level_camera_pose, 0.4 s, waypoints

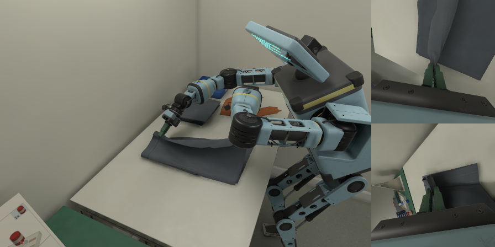R -142 768 1071, -55 64 -55, 29 75 59, 7. L 227 699 926, -17 92 -35, 39 39 83, 4. Base. Camera 839, -1 55 84, 100 2 0
R465692518445564445529575559007 L557675481483592465539539583004 B500500500

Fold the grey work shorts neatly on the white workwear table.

R466695521445562444528577557008 L561683491478587455537550578000
